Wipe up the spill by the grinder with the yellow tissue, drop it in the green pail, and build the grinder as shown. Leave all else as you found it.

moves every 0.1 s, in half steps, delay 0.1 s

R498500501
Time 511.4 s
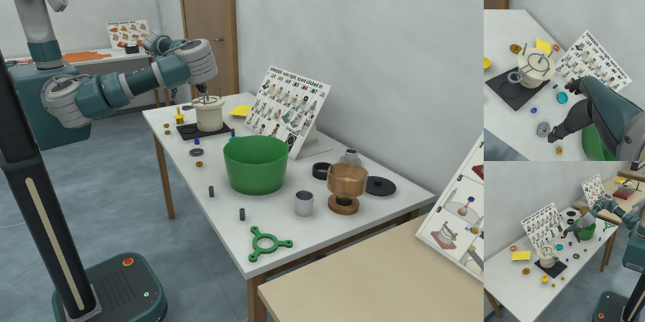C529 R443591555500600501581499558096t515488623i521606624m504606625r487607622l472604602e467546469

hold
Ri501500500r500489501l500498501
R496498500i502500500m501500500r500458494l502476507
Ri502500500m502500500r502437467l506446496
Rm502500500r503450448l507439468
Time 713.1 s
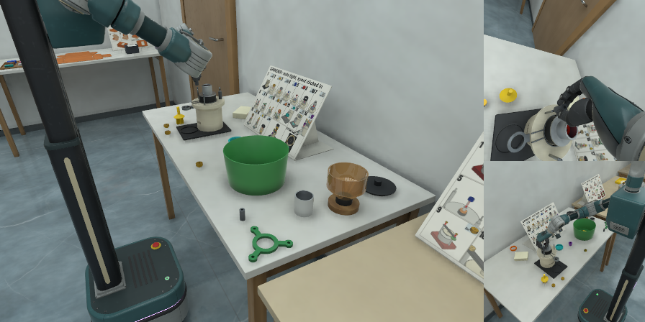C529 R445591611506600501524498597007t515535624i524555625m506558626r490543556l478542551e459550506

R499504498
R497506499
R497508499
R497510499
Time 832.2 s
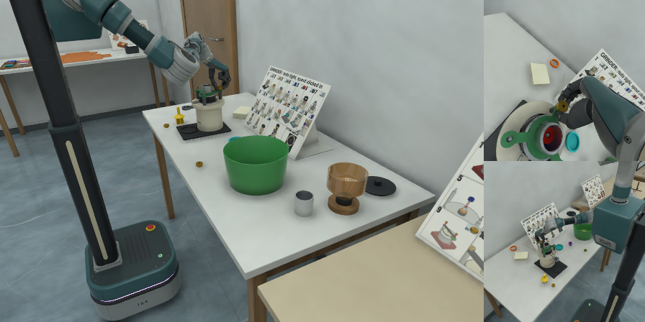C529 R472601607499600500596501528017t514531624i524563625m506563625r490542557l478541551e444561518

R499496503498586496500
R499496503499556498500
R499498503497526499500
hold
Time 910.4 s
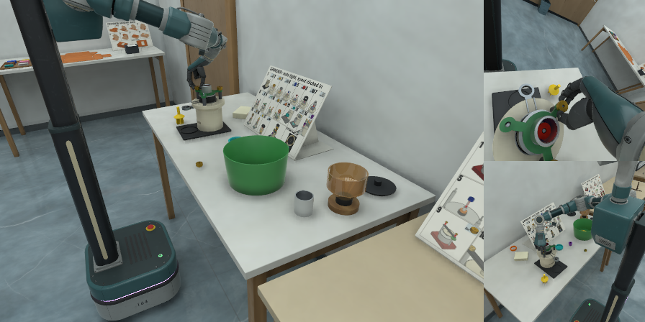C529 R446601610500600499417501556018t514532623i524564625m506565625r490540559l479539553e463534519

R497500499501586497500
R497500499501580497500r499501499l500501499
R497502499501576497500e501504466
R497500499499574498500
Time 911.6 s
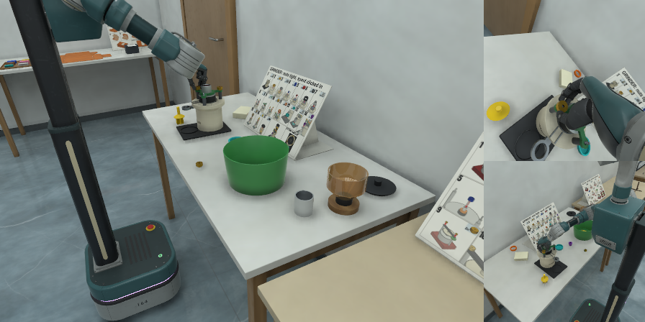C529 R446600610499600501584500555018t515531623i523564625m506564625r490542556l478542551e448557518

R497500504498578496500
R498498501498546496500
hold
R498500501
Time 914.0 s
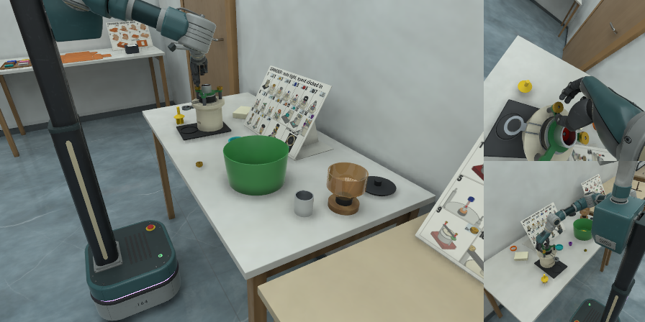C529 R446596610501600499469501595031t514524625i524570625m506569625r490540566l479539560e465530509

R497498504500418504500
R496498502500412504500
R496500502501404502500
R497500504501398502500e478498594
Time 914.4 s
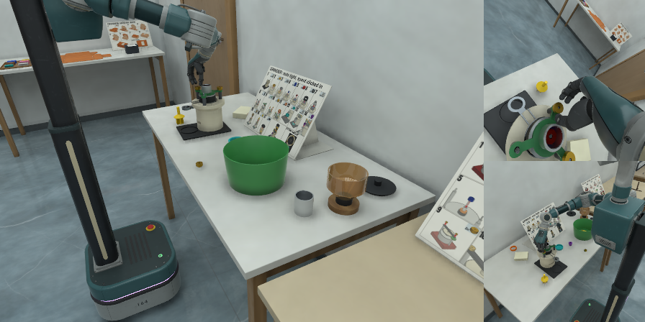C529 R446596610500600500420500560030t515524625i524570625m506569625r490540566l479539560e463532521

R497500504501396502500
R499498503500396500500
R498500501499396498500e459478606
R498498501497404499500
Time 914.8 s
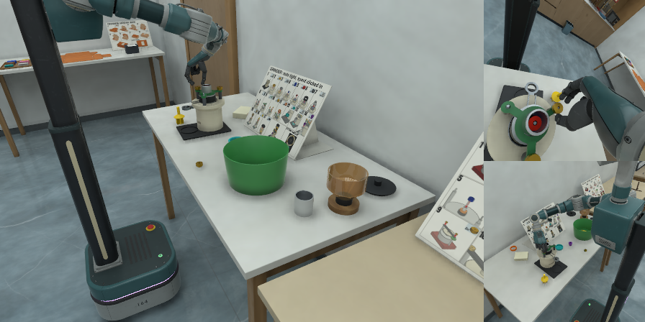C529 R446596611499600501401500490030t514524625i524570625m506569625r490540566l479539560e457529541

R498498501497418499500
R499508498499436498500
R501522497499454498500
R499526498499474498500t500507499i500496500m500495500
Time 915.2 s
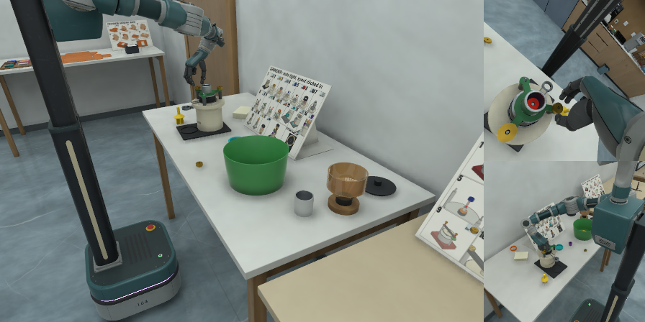C529 R446597611499600501421500439030t514524625i524570625m506569625r490540566l479539560e450528553

R498520501499488498500t500512499i500490500m500489500
R498512501499498498500t500506500i500494501m500495501
R499506498499504498500t501503499i500500499m500500499l500500499
R501504497499520498500t501511496i499498498m500497497r500500497l500500498
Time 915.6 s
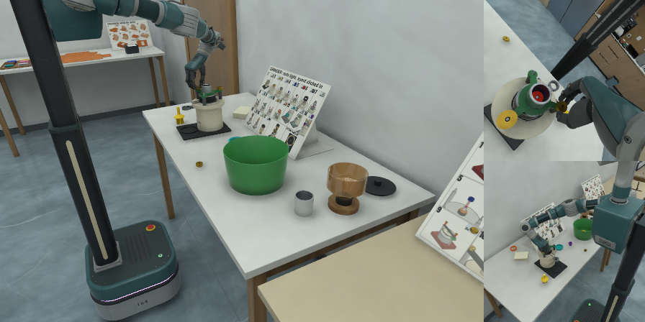C529 R446601611500600500426500433020t515530625i524565626m506565626r490540566l479539560e448529555

R499504498502542499500t502519493i498494497m500493496l501500497e521504471
R498502496502570499500t502517494i499493498r500500497
R498500496501594497500t503517495i499491498m499490497r500500497l501501497
R496500496499608498500r500500497e546520400
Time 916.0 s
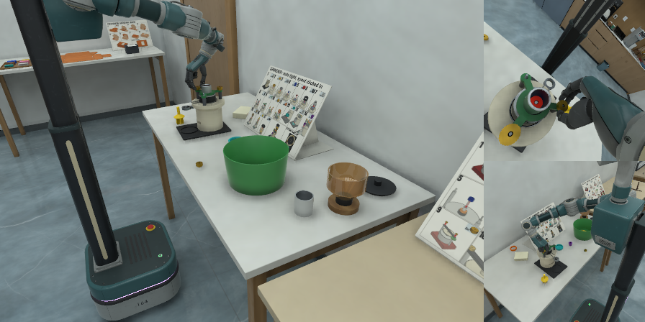C529 R446601611500600500406500465018t514533623i524565625m506566625r490540562l479539557e454531545

R496500496500612500500r500500497l500500498
R496502497502612499500t503517494m500491497r500500497l500500498
R497502499501614497500e530508391
R496500500502608499500r500501498l500501498
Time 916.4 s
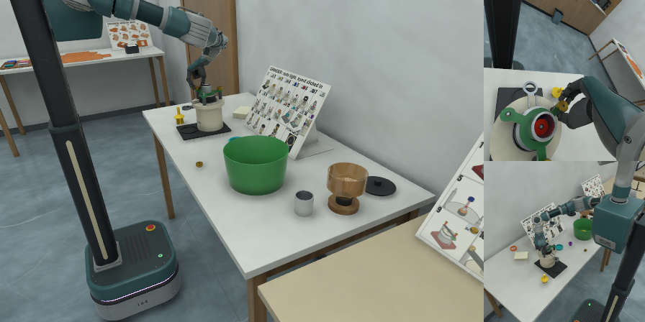C529 R446601610501600500409501542017t514532624i524564625m506565625r490540559l479540554e462534522

R497500499502594499500
R497502499499584498500
R497502499499580498500r499501499l500501499
R497502499502578499500e499508467
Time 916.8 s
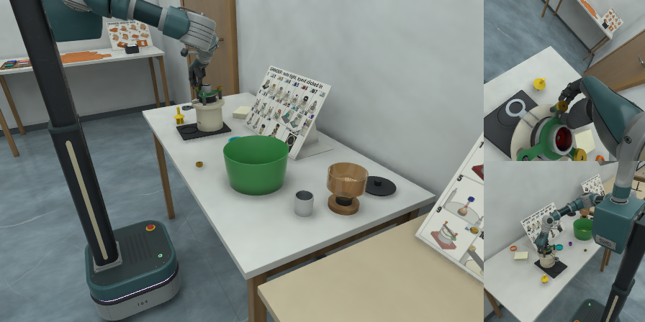C529 R446601610501600499455501589017t515532623i524565625m506565625r491541557l479541552e465532510

R496502500502576499500
R496502502499580498500t502517494m500492497r500501499
R496502502498586496500
R496502502500594496500
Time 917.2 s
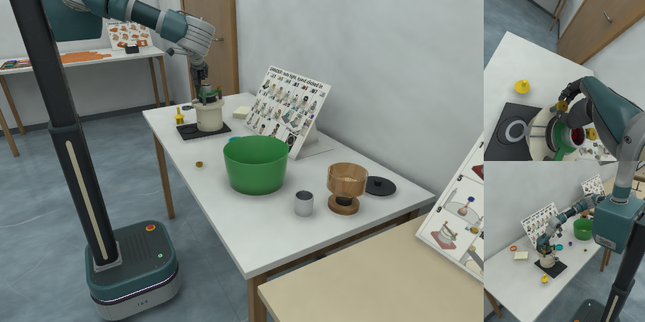C529 R446600610499600499510501599017t515532623i524565625m506565625r490542556l478541551e461540506

R497502504500604496500
R497500504500612496500
R497500504500614496500
R499500503500608496500e442550576
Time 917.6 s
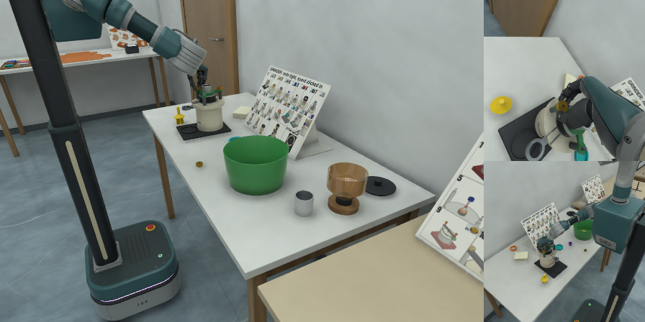C529 R446600610500600500576500565017t514532623i524564625m506564625r490542556l478541551e450555516

R499500503498592496500
R499500503498568496500
R498500501499536498500
hold
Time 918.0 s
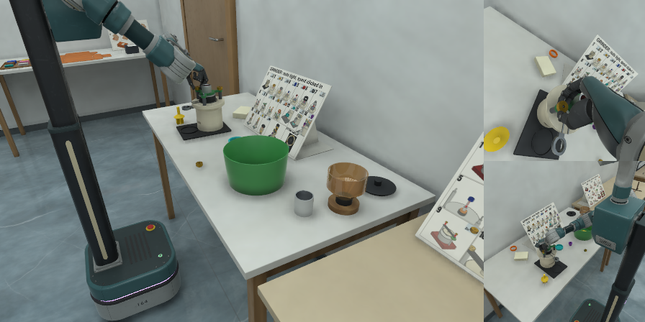C529 R446601611500600500599500513017t513532623i524563625m506565625r490542556l478541551e441561527

Rt506518494
hold
R500498500t503511497i499496499m500495498
R500494500t500502500i500499500m500499500
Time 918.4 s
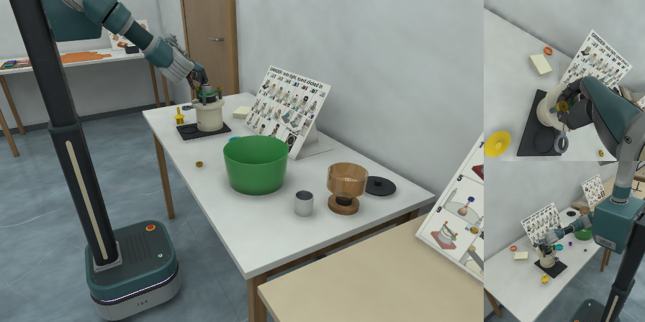C529 R446601611500600500599500511017t513531623i524563625m506565625r490542556l478541551e441561527

R500490500500498500500t499499500i500501500m500501500
R498484501500494500500t499499500i500502500m500502500
R498478501500488500500t500499499i500502500m500503500
R497478499500480500500t500499499i500503500m500503500
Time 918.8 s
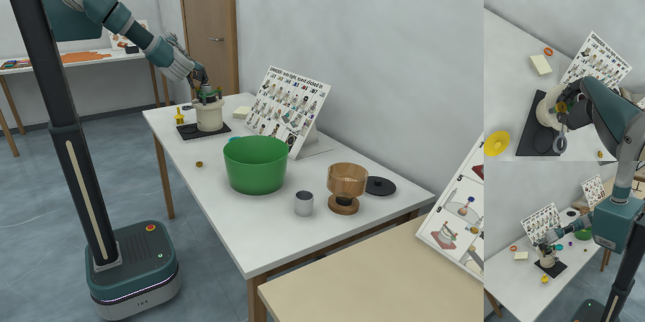C529 R446598611500600500599500514022t512529624i524565625m506566625r490542556l478541551e443560526

R497484499500468500500t501496500i500503500r500498502l500499502
R497492499500454500500t502496501i500503500m500502500r500498506l500499503e534478465
R497496499498440501500e541470452
R499500498499424503500l501499505
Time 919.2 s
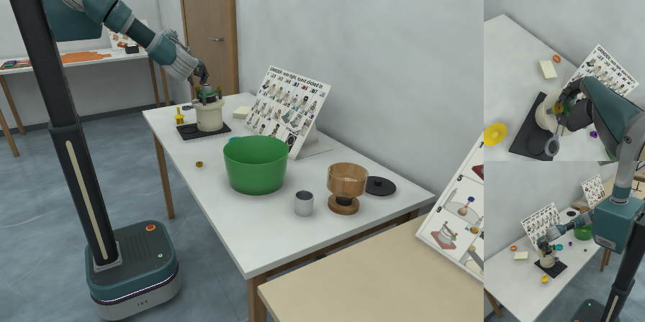C529 R446596611501600500591499540028t514525624i524569625m506569625r490540560l478540554e449555519

R499500498499412503500t501499500r500500502
R499500498501406502500r500500502l501499504e545448439
R497498499502406504500r500500502l500500502
R497500499500406504500r500500502
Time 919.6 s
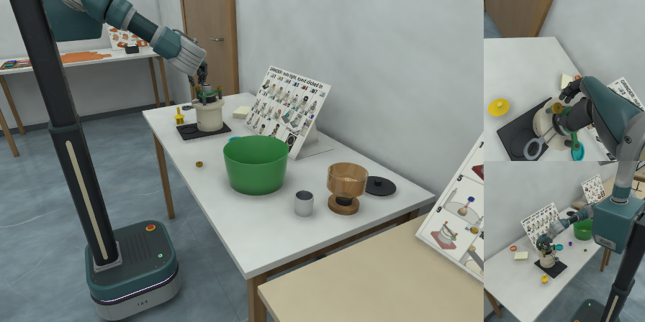C529 R446596610501600499549500587030t515524624i524569625m506570625r490540564l479539558e458545508

R498500501502412504500r500500502l500500501
R499498503504424503500
R499504503502440504500e522456507
R498520501501456502500
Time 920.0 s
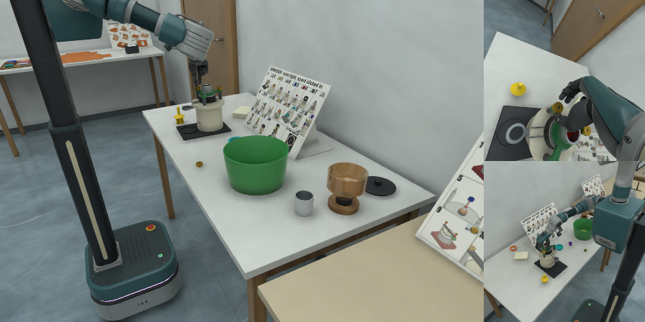C529 R446596610501600500492500600030t515524624i524569625m506570625r490540566l479539559e463535506

R498530501501470502500t500504500i500497500m500496500
R497526499t500509500i500491500m500490500
R497514499t500502500i499500500m500499500
R497506499499502498500t501509498i499497499m500497498r500500499l500500499
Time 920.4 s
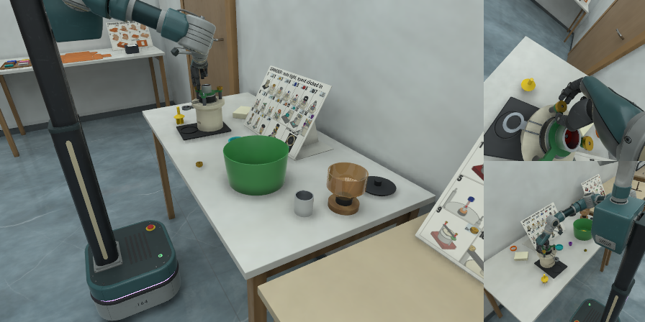C529 R446600610500600500474499597021t515529624i524565625m506565625r490540566l479539560e463535508

R497504499499504498500t502517494i498493497m500494496r500500497l500500497
R498502501500506500500t503524491i498488496m500489495l501500497
R498500501500512500500t502520493i499489497m500490497r500500497
R496500502499530498500t501514496i499492498m500493498r500500497l501501498
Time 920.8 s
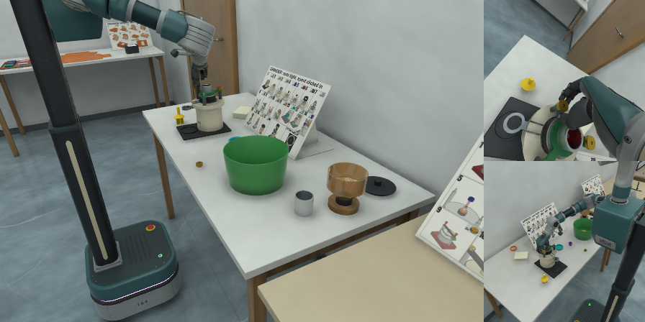C529 R446601610500600500477500597018t516532623i523565624m506565624r490540563l479539557e463535507

R496500502499550498500l501500498
R496500502499566498500t502515495m499492497r500500497l500500498
R496500502499576498500l500500498
R496500502501582497500t504517494i499492498r500501497l500500498
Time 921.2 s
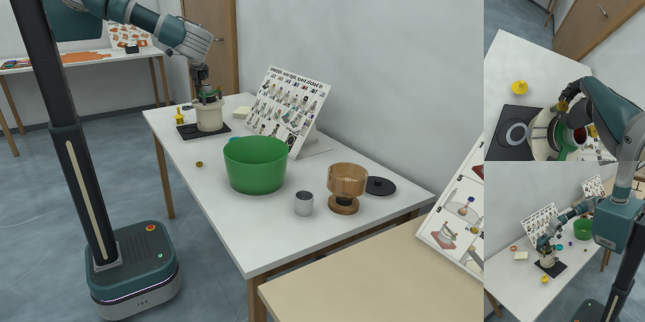C529 R446601610500600500515500599018t513532623i524564624m506565624r490540560l479540554e459544506

R499500503501584497500t505520493i498491498m500490497l500501498
R499500503499582498500t506522492i498490497m500489496l500501498
R499500503499578498500t507522492r499501498e463540546
R499500503498568496500l500501499
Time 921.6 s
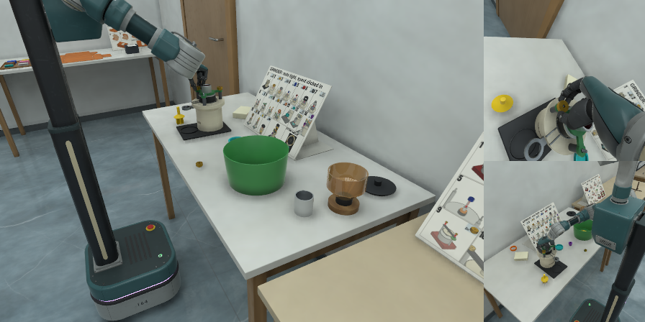C529 R446601610499600500568500573017t511532623i524563625m507565625r490541557l479541552e450555512

R498500501498550496500t509522491r500501499
R498500501499526498500
Rt511523491m499488495r500502499
hold
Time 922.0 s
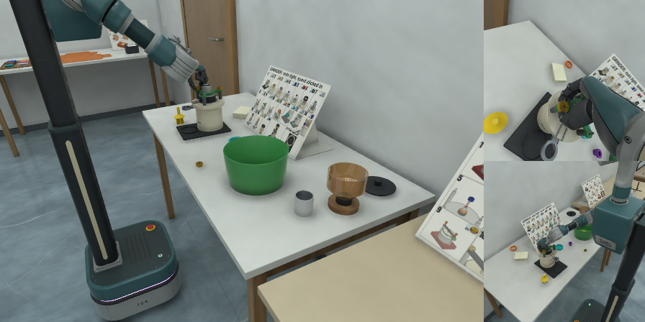C529 R446601611500600500586500550017t510532623i524562624m507565625r490542556l478541551e447558517

Rt513523492
Rt508514496i499495498m499493497
R500498500t501503500i500499500m500499500r500499500
R500498500500496500500t499499500i500501500m500501500
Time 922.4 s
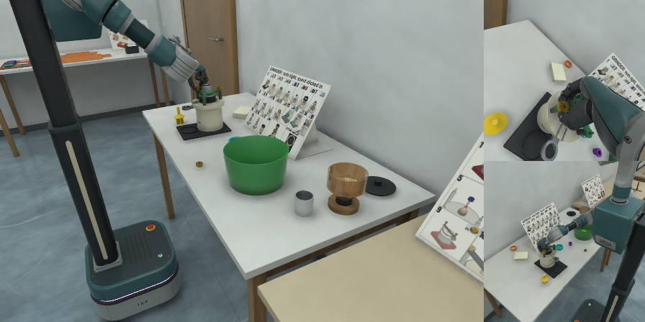C529 R446601611500600500586500550017t510531623i524562624m507565624r490543555l478541551e447558517

R499500498500492500500t500499500i500502500m500502500
R497500499500480500500t501499499i500502500m500502500
R497500499500458500500t500499499i500502500m500503500
R497500499499432503500t500498499i499503500m500502500e539460458
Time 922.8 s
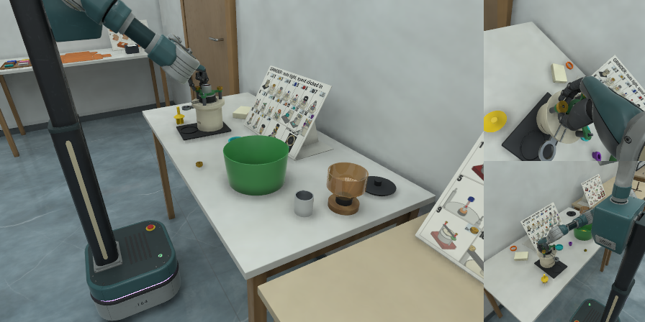C529 R446601611500600500581500559022t510529623i525565624m507567625r490542556l478541551e449556514

R497500499499408503500t500498500i500502500
R498498501501400502500t505502502i499498501m499496501r500498510l501498509
R498498501502410504500t505508502i500491501m499490501e545434475
R498498501502434504500t505505500i499498500m499497499l500499506
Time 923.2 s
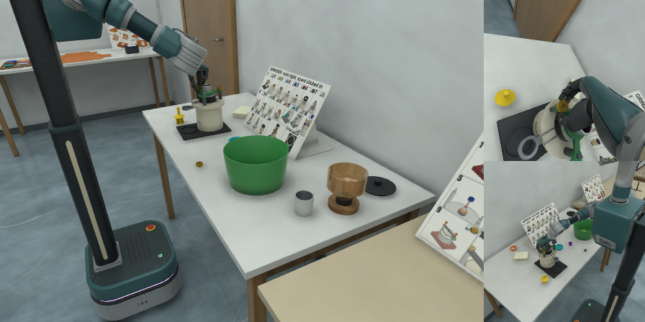C529 R446601610501600499537501593025t511527623i524567625m507568625r490541558l479541553e456547507

R498498501501468502500t503513496i498495498m500495497r500501500l500500499
Rt502520492i498492496m500494495r500500497
R496498500501502502500t500514495i499493498m500496498l501500497
R496498502502510499500t499516495i499489497m500493498r500500497
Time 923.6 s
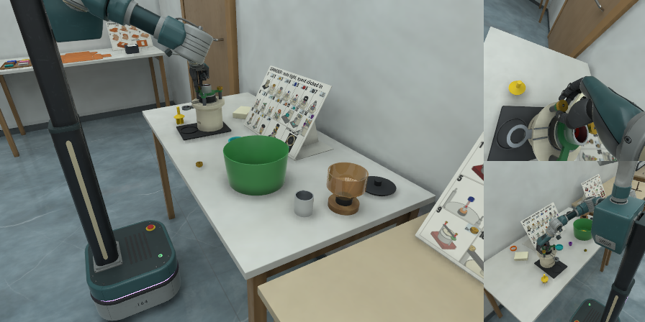C529 R446601610500600499509500600018t516532623i524566625m506564624r490541563l479539557e461541505

R495498503502524499500t499515495r500500497l501501498
R495498503500538500500t500517495m500492498l500500498
R496498502499550498500t501520493i498489497m500491497r500500497l500500498
R496498502499558498500t503522492i498488497m499489496l500500498
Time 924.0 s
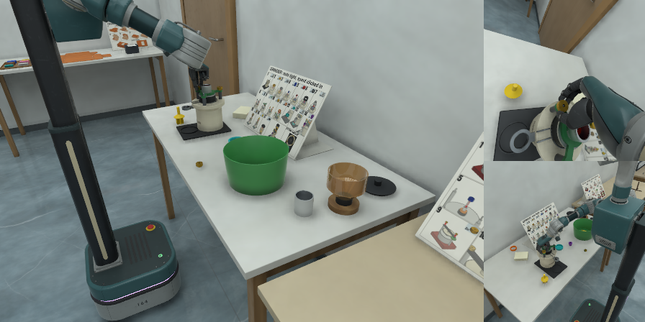C529 R446601610500600500525500597017t513531623i524564625m506564625r490540560l479540555e458545505

R496498502499562498500t505517495i498492498m499491497r500501497l500501498e472536525
R498498501499560498500t508518494i498492497m499490496l500501498
R498498501499552498500t510521493i498491497m500489495
R496498502499538498500t510523491i498489496m500490495r499501499l500501499
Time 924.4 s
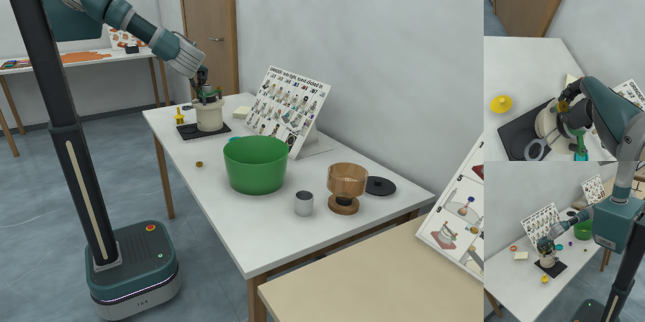C529 R446601610500600500566500575015t508532623i524563625m506562625r490541557l479541552e451554511

R495498503499520498500t511523491
Rt512523492i498489496r499501499
Rt514522492r500501499
hold
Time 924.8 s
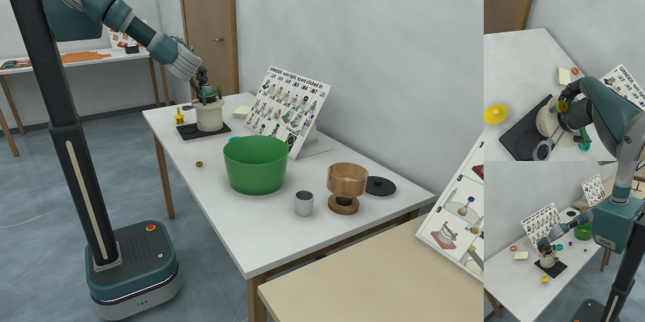C529 R446601610500600500575500566014t507533623i525563625m506562624r490542556l478542551e450556513

Rt509514496i498493498m500494498
Rt501502500i499499500m500499500
R496494502t500499500i500501500m500501500r500499500
R496490502t500499500i500502500m500501500
R496480502t501499500i500502500m500502500
R496462502t501498500i500503500
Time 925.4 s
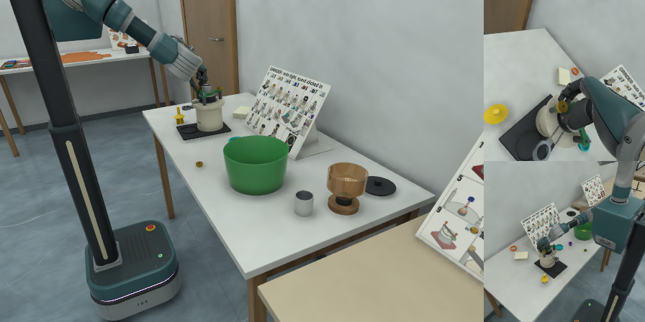C529 R446600610500600500575500566019t506531623i525565625m506565625r490542556l478542551e450555513

R498446492500502500500t501497500i500503500m500503499e519478502
R502434472500508500500t504489501i500509500m500509500r500499502l500498504
R503440445500514500500t506489501i499508500r500499506l500499503
R504468415498516501500t506492501m500506501r500499505l501498506
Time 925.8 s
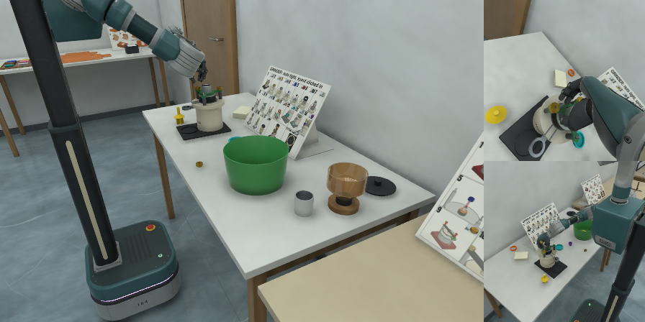C529 R446588607500600501578499563032t509524624i525571625m506571625r490541557l478540553e454551510

R506502396498516501500t504496500l501499504
R507526391497516499500t503499500m500501500r500501504l501499504e492500396
R507538391497518499500e487496395
R507542394500518500500r500500502l500500502e480494394
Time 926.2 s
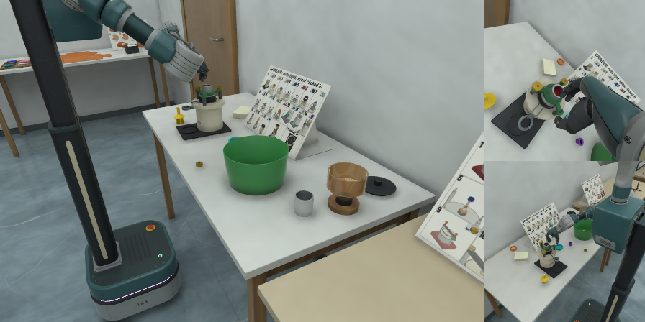C529 R448589585500600500585500553041t514519624i524575625m506575625r490541563l479539558e452551490

R506544396500516500500r500500502e473490393
R506544396498516501500r500499501e470482396
R506544396498516501500e467474400
R507544395499518498500r500500501e465470404
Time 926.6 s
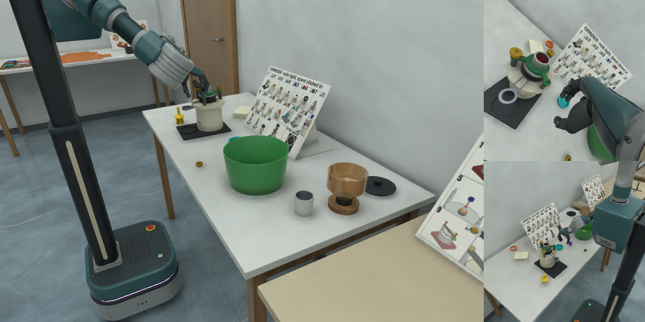C529 R450599563500600500591500542041t515519624i524575625m506575625r490540566l479539560e446548468

R507544395499518498500e463462409
R506544396500518500500
R507546398500516500500
R507550400500516500500
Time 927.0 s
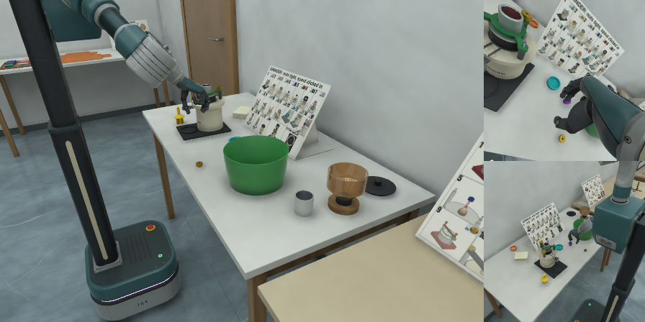C529 R452608541500600500595500530041t515519624i524575625m506575625r490541566l479539560e438540450

R507556402499518498500
R507564407499518498500
R506572419500516500500
R504580437500516500500e487504493
